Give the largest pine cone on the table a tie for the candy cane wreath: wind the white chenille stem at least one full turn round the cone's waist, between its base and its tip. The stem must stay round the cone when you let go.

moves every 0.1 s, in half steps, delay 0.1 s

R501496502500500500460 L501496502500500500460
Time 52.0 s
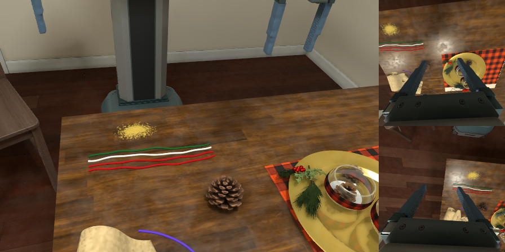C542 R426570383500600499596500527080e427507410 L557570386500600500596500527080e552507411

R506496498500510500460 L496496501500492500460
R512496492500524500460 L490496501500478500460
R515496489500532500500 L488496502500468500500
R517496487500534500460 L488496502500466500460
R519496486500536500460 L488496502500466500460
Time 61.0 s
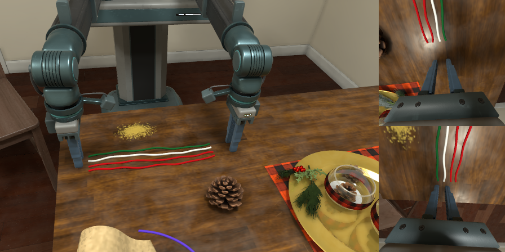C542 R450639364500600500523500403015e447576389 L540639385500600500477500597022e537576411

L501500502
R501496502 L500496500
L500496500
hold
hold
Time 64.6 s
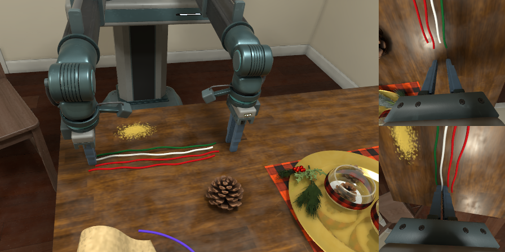C542 R458637365496598519522520405004e457576378 L540639385500600500477500597022e537576411

R533482511521498506500
R535486510514498504500
R524490509
R507494504
hold
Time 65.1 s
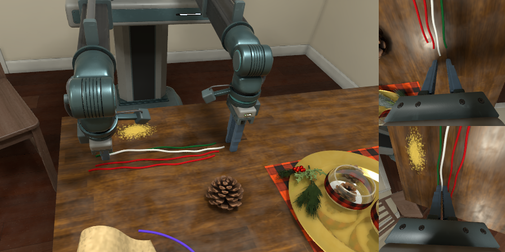C542 R465635366491593535522536409004e466576370 L540639385500600500477500597022e537576411

hold
hold
L494496495500496500500
L487496491500492500500
L483496493500492500500
L484496496500494500500
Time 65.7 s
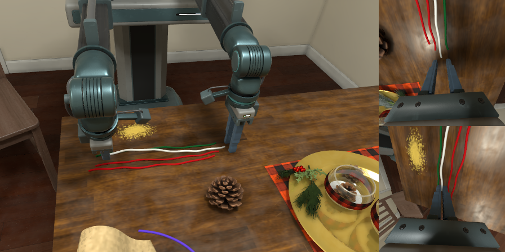C542 R465635366491593535522536409004e466576370 L539639384500600500474500597022e536576409

L484496496498496501500
L482496497498496501500
hold
L496496499
hold
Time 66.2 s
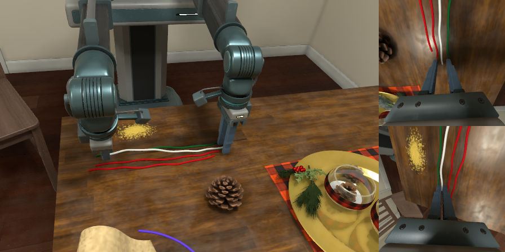C542 R465635366491593535522536409004e466576370 L535639383500600500470500595022e532576409

hold
hold
hold
L501496502500500500478
hold
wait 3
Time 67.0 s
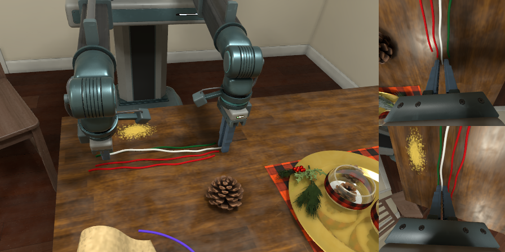C542 R465635366491593535522536409004e466576370 L535639383500600500470500595005e532576408

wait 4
R501494502
R501484502e501490496 L501486502e499490498
R501468502e501474496 L501470502e499474498
R501452502500500500500e502462493 L499454502e499462498
R501444502e501456491 L499446502e499456498
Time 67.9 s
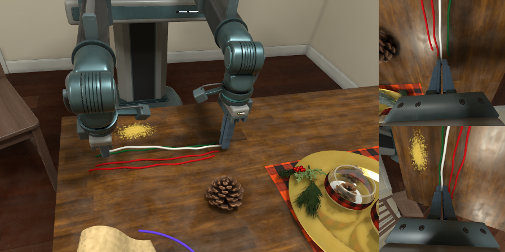C542 R465631367491593535522536409004e466573370 L535635383500600500470500595004e532573408

R500444500e502456493 L501446502e499456498
R500452500e499456498 L500452500e499456498
R501466502e498470501 L500466500e499470496
hold
hold
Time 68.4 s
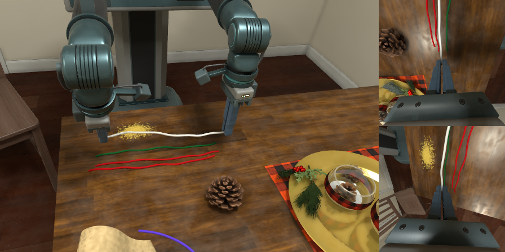C542 R466620366491593535522536409004e466562370 L535624383500600500470500595004e532562408

hold
hold
R506494498500486500500 L505494511491512497500
R515494493500470500500 L510494518482524495500
R521494494502462499500 L510492520480526496500
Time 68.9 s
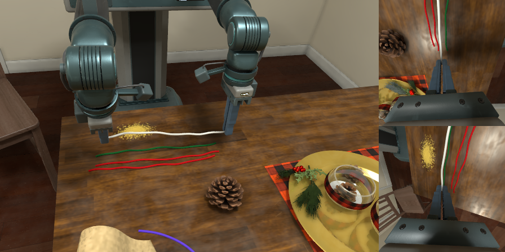C542 R466620366489593535528536411004e467562370 L536625384501600495476505597004e532562410

R522494496502462499500 L510492518484524496500
R521494494502462501500 L507492517487520498500
R521494494501462502500 L507492517487518498500
R524496495500464500500 L507490517487518498500
R524496497500464500500 L507490517487516500500
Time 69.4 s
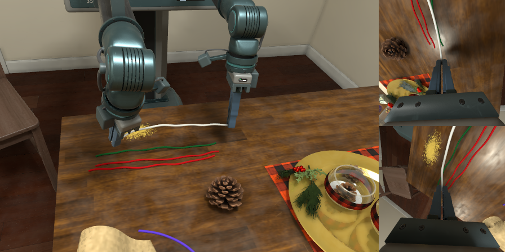C542 R472620364476593530557538428004e479562370 L538624388501598481497519598004e533562425

R524496497500462500500 L505490517488516502500
R524496495500462500500 L505490515490516501500
R524496497499462498500 L504492513492514500500
R525496499499462498500 L502494514494514502500
R527496498500464500500 L502494514496516501500
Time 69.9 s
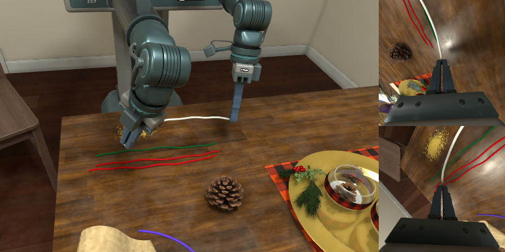C542 R479620362468593519580537453004e490562374 L539622392497596472511528595004e536562434

R529496498500464500500 L502494512496516501500
R527496498500462500500 L502494512496516501500
R527496500500462500500 L502494512496516501500
R527496500498462501500 L502494512498516501500
R530496501498464501500 L499494511498516501500
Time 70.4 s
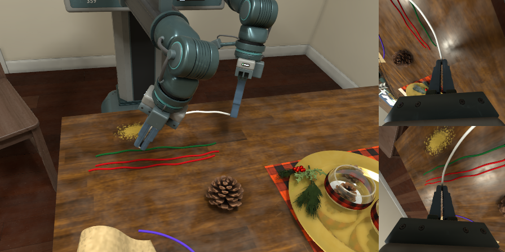C542 R487620362463593507591538483004e499562380 L540621395491595469525532592004e540562439

R530496503500464500500 L499494509496516501500
R528496504499462498500 L499494509496516499500
R528498504501462498500 L498494507498516499500
R529498506501462498500 L498494507498516501500
R529498506501464498500 L499496504498516501500
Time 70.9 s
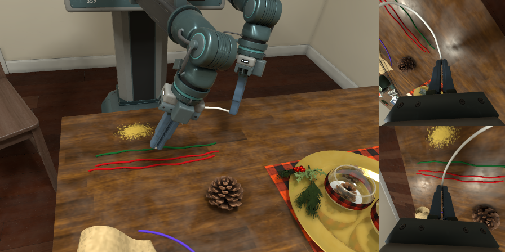C542 R495620362464593494591537517004e506562389 L540621397487594469538534586004e542562442

R529496506499464498500 L499496504500518500500
R529496506500462500500 L497498505502518499500
R530496508500462500500 L497498505502516499500
R530496508500462500500 L497496505500516500500
R530496510498462501500 L499496502500516500500
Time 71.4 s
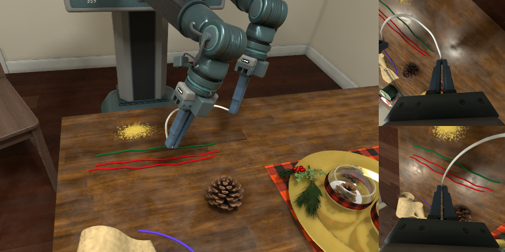C542 R504620364468593482580536548004e511562397 L540621398482594472552534579004e545562441

R530494510498464501500 L498496501500514500500
R529494514498464501500 L496494495498510501500
R527494525496462501500 L493492483497508503500
R522494537496462501500 L491492471495506504500
R518494538496462501500 L490492467495508504500
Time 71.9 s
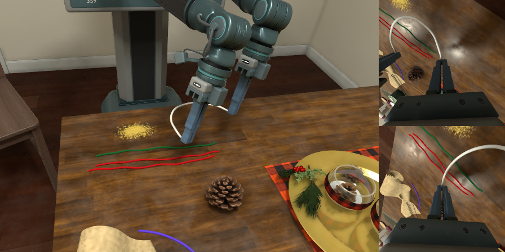C542 R512620368476592470558539572004e513562408 L539620395477593472559536572004e546562438

R519494536498464501500 L493492469497508503500
R519494536498464501500 L496492472496508501500
R515494535498462499500 L498492473496508501500
R512494534498462499500 L498492473497508503500
R512494534498462499500 L500492473497508503500
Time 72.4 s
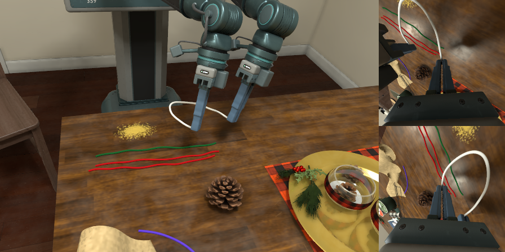C542 R517619378488591461529541586004e510562423 L537619387473592471564540566004e548562431

R510494533496462499500 L503492474497510503500
R507494531496464499500 L503492476497510503500
R505494530498464499500 L503492476497510503500
R504494528498462499500 L506494477496512501500
R501494525498462499500 L507494481498512501500
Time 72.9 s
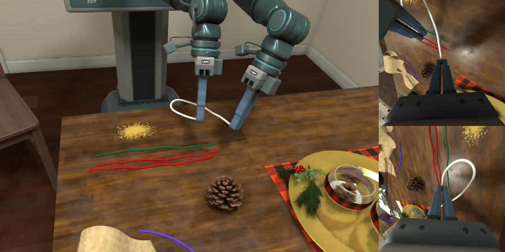C542 R519618386504590456497544590004e504562434 L538619380467590471568544559004e552562423

R500494521498466499500 L505494484499512502500
R500494513500478500500 L503494491
R499496504500492500500
hold
hold
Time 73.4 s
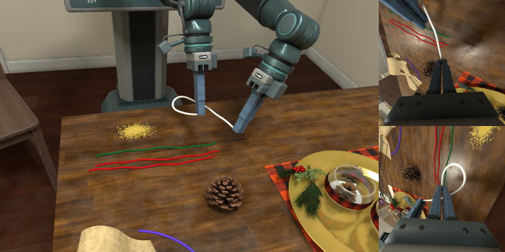C542 R520618389513589457479545587004e497562438 L539618377465589473572545553004e555562418

hold
R499496509498484501500 L501496496498508501500
R498494513498468499500 L503496491498514501500
R497494511498464499500 L505496490498516501500
R498494507498462499500 L503496495498518501500
R497496503499462498500 L502496501501520502500
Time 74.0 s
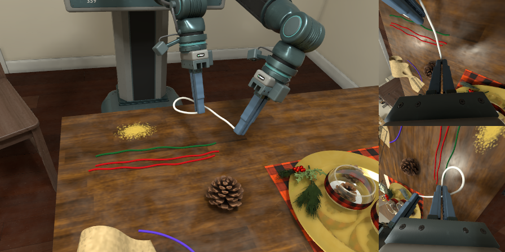C542 R519617391521589459464546581004e493562439 L540618375462589475576545547004e557562415

R498496501499462498500 L501496504502520501500
R500494500499462498500 L499498504502520499500
R501494498499462498500 L497498505502522499500
R501494498499462498500 L495498506504524499500
R503494497499462498500 L495498506504524499500
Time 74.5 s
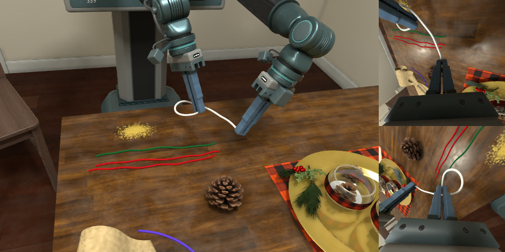C542 R519617391536588468438548563004e485562434 L540618375458589484583545532004e560562410

R504494499499462498500 L495498506504524499500
R504494499499462498500 L495498506506524498500
R506494498499462498500 L493498504506524498500
R506494498499462498500 L491498505506524498500
R506494498499464498500 L491500505505526496500
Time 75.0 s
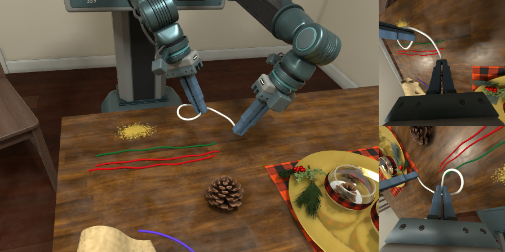C542 R521616390546587483421549537004e481562424 L539618376457590498589543514004e560562402

R508494500499464498500 L491500505505526496500
R510494499499462498500 L491500505505528496500
R510494499501462498500 L490500503505530494500
R510494499501464498500 L486500502502532493500
R510494499501464498500 L487502504500534492500
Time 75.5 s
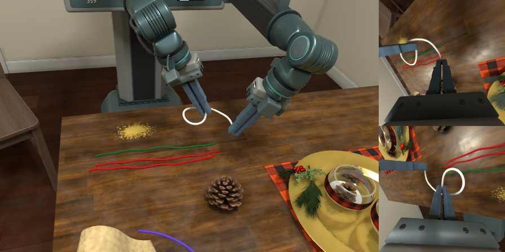C542 R523616389551586500414551507004e482562413 L537619377462591513592539492004e555562394

R513492500503472497500 L487502504498536492500
R513492500506480498500 L486502502496532493500
L492500500496520495500
R503496503 L496498501
hold
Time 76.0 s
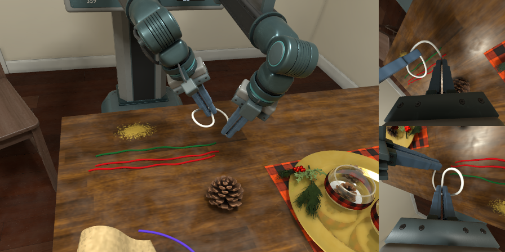C542 R526615388551585514416553489004e485562404 L534621377473594521588533466004e547562390

hold
hold
hold
R503494503499504498500 L498496499498488501500
R506492506499508496500 L494494495497474503500
R507492510499510496500 L492494494497470503500
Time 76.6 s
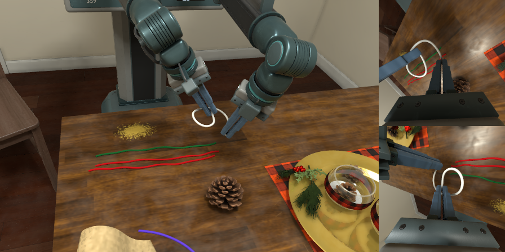C542 R526615389552585513416553490004e485562405 L533621377472594519589533468004e547562391

R508492512499510496500 L491494492497470503500
R510492514499510496500 L488494489497472503500
R513494517499508498500 L486492488497476505500
R514498519500502500500 L483490484502488506500
R516500518499494504500 L484488482506502506500
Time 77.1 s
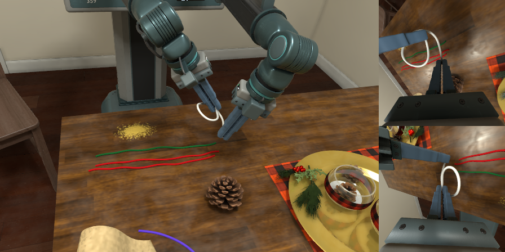C542 R529614392555583508417555497004e485562411 L531621374465593508593536492004e548562394

R516504518500484506500 L485486484511514507500
R513506515500480508500 L486486488513518509500
R505504511500486506500 L491490492510514505500
hold
hold
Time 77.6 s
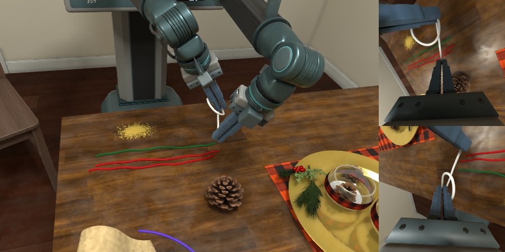C542 R533616395549586513415551487004e491562411 L527619371461590520590542487004e547562383

hold
R495494504504514499500 L507500502493484498500
R488492502506528498500 L514502504489470497500
R483490499505534496500 L517500507487464498500
R484492495503534497500 L515498508489466497500
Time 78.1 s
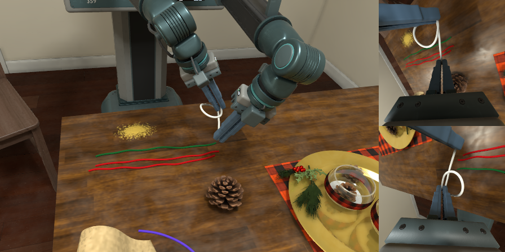C542 R532616395551586510414551496004e489562413 L529619371460591513591541495004e549562388

R490494495501520498500 L509498508493480498500
R496496499500506500500
R498498501500502500500
L501496502
hold
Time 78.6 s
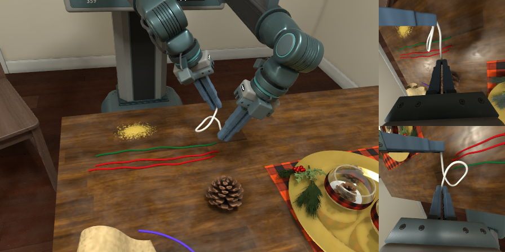C542 R529615394553585503415552511004e486562416 L531619372460592502591540508004e551562396

hold
hold
R498496501500500500512
hold
R501496502
R501496502
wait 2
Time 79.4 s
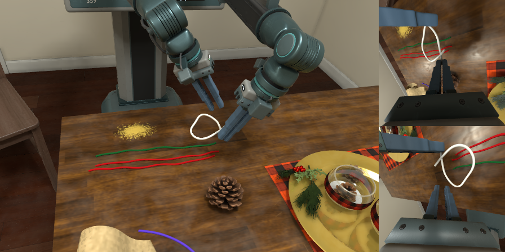C542 R530615394553585503415552511016e486562416 L531619372460592502591540508004e551562396

hold
hold
hold
hold
hold
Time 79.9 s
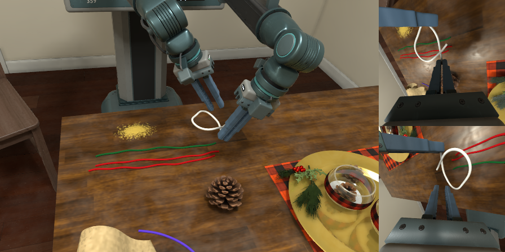C542 R529615394553585503415552511016e486562416 L531619372460592502591540507004e551562396

hold
hold
hold
hold
hold
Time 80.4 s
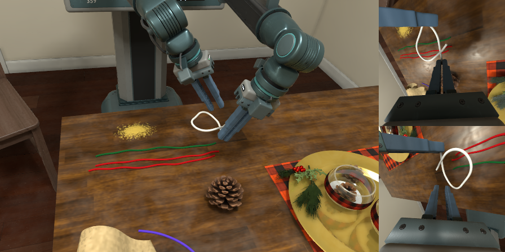C542 R529615394553585503415552511016e486562416 L531619372460592502591540507004e551562396

hold
hold
hold
hold
hold
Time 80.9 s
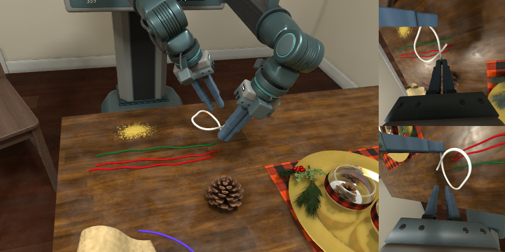C542 R530615394553585503415552511016e486562416 L531619372460592502591540507004e551562396

hold
hold
R500496527 L503498495501492498500
R499496551 L507498488503482497500
R488496550 L512498484505474496500
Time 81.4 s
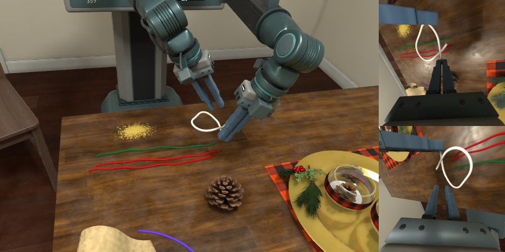C542 R530615396553585503415552511016e486562418 L531620372460592502591539510004e551562396

R481496533 L514500479507468496500
R477496522 L513500475507466496500
R476496516 L513500475507466496500
R474496512 L516500476505466496500
R475496506 L516498478505466496500
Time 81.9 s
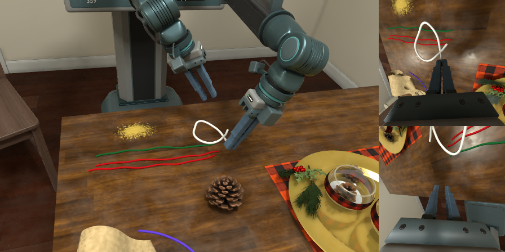C542 R525615405553585503415552511016e481562427 L535621365464593497586534538004e552562393

R471496501500502500500 L516498476505466496500
R468496497502504499500 L515498474505466496500
R465496496504506501500 L514498477506466498500
R462498493506510500500 L516498476504466499500
R458496494506512500500 L516498476504466499500
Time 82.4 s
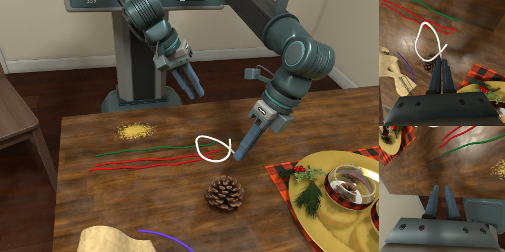C542 R517615405553585503416552514016e474562427 L539621359469595491570529566004e553562389

R456496493506512500500 L516496476504466499500
R455496491509512501500 L514496477504466499500
R455496489509512501500 L516496476502466499500
R455498489509512501500 L515496474502466499500
R455498491506512500500 L514496479502468501500
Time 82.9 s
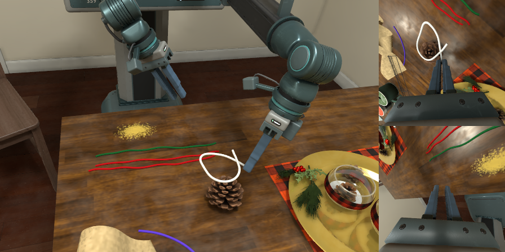C542 R505615402553585503418550528016e464562425 L543622351473595485545526585004e555562386

R474496496504508501500 L509496487502482501500
R492496500 L503496497500494500500
hold
hold
hold
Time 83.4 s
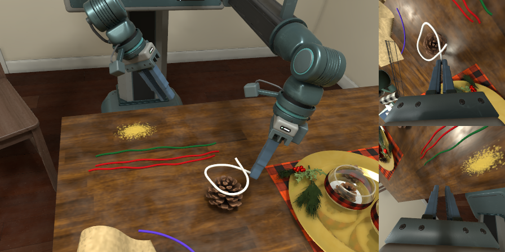C542 R499615400553585503420549534016e459562424 L546622348476595482531525592004e556562384

hold
R499502502 L499500502
R499514502e500518500 L499514502e501518498
R500530500e500534500 L501530502e501534498
R500540500e502542499 L500540500e501542496
R501540502e500542500 L500538500e501542498
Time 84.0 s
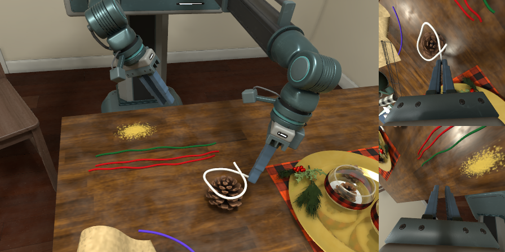C542 R499620400553585503420549534016e460565424 L545627348476595482531525592004e555565385

R499528502e500532500 L499528502e499532498
hold
hold
hold
L500496500
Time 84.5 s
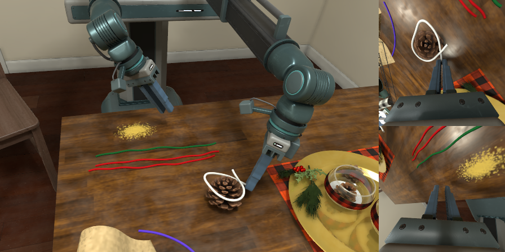C542 R499626400553585503420549534016e459572424 L545632348476595482531525592004e555572385

hold
L501496502500500500512
hold
hold
L498496501
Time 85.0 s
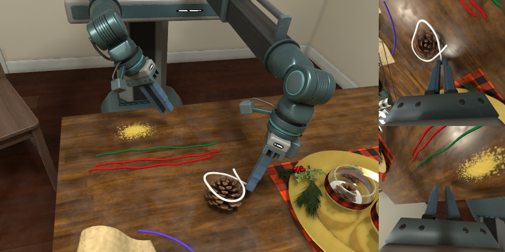C542 R499626400553585503420549534016e459572424 L545632348476595482531525592013e556572384

L500496500
L510496497
L522496496
L529496498
L528496504
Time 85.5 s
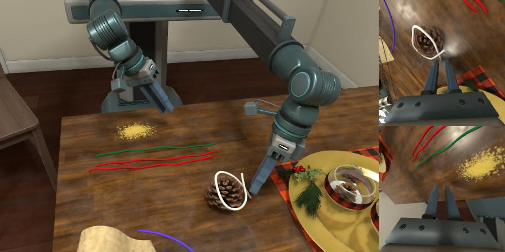C542 R499626400553585503420549534016e459572424 L548632347476595482531525592016e557572384

L531496512
L527496515
L517496509
L506496505
hold
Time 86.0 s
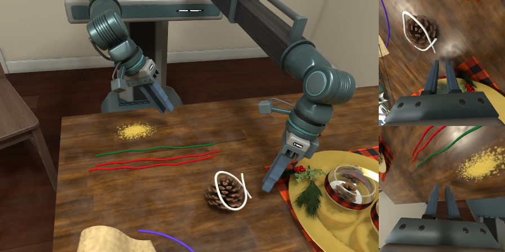C542 R499626400553585503420549534016e459572424 L555632349476595482531525592016e564572385

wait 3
R501492502 L501492502
R501480502e500484500 L501480502e501484498
R501464502e500468500 L501462502e502468499
R499450502e498458499 L498448501e502458499
R499440502e494456500 L498440501e505456503
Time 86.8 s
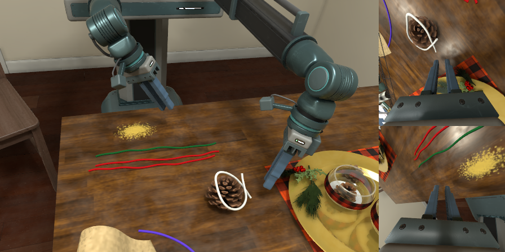C542 R499622400553585503420549534016e460569424 L555629349476595482531525592016e564569385

R498440501e493456498 L501438502e507456502
R500442500e496456499 L501440502e505456503
R501446502e500456500 L499442502e502456499
R501454502e504456501 L498452501e496456495
R499470502e506470500 L501468502e496470493
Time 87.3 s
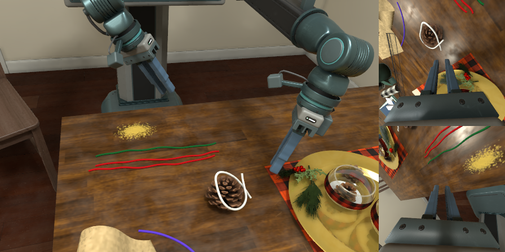C542 R499609400554584503420550534016e459556424 L555616349474595481531526591016e565556386

hold
hold
L498498501
hold
L499496502500500500485
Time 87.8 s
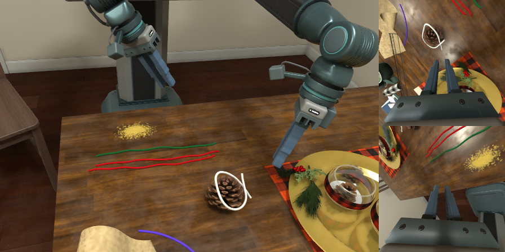C542 R499606400553585503420549534016e459552424 L555612349476595482531525592016e564552385

L477492499493500504500
L439484493483502507500
L415478490478502509500
L409472490474502512500
L411470489474502512500
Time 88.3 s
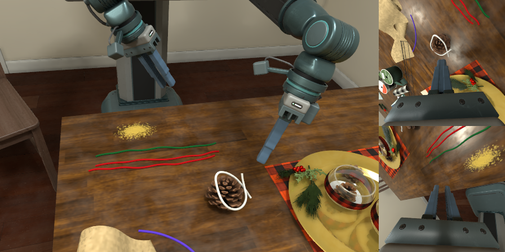C542 R499606400553585503420549534016e459552424 L544610348471592473531535588000e556552390

L413466489474500512500
L435472493480500510500
L472484498
hold
hold
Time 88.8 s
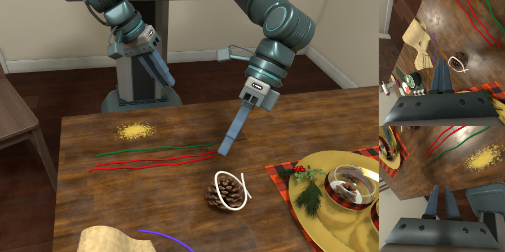C542 R499606400553585503420549534016e459552424 L526604346463583457527553580000e545552397

hold
hold
R501498502 L501498502
R501508502e500512500 L501508502e500512500
R500524500e500528500 L501524502e500528500
R500540500e502540499 L501540502e499540498
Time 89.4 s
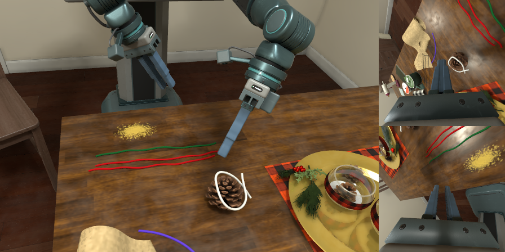C542 R499607400553585503420549534016e459553424 L526606345463583458527553580000e545553397

R501548502e504544501 L501546502e497544497
R499548502e502544501 L499546502e497544497
R499540502e498544501 L499540502e500544500
R499526502e496534499 L501526502e501534502
R501508502 L501508502
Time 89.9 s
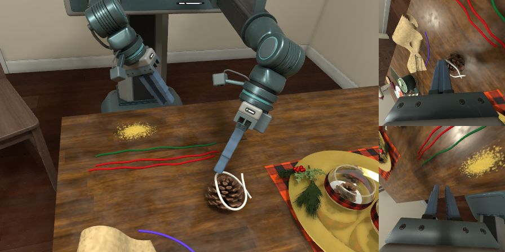C542 R499620400553585503420549534016e460565424 L526618346463583458527553580000e545565397

hold
hold
hold
L496506501507502496500
L494516502514504492500
